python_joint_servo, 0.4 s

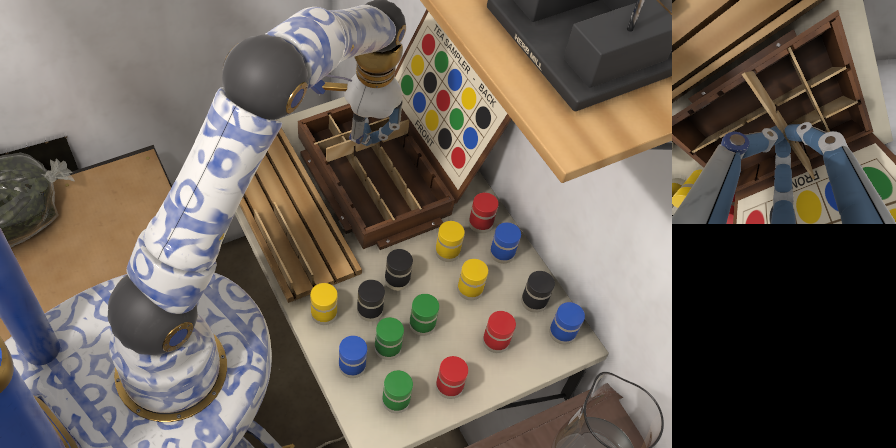R joints -1 33 15 91 -7 55 4, 567 111 941, 1 4 -100, 97 23 2, 0, tips 0 -7 145, 8 4 146, -5 2 145. Torso joints 520. Base. Camera -131 -556 2054, 39 42 -82, 74 -67 1
arm.servo_j([-0.022, 0.580, 0.254, 1.584, -0.127, 0.967, 0.074])
arm.gripper.move(0.000)
arm.move_thumb(0.000, -0.007, 0.145)
arm.move_index(0.008, 0.004, 0.146)
arm.move_middle(-0.005, 0.002, 0.145)
torso.move(0.520)
base.move(0.000, 0.000, 0.000)

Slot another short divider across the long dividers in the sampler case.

arm.servo_j([-0.025, 0.603, 0.249, 1.600, -0.132, 0.930, 0.077])
arm.gripper.move(0.022)
arm.move_thumb(0.000, 0.012, 0.133)
arm.move_index(-0.019, -0.011, 0.124)
arm.move_middle(0.020, -0.012, 0.123)
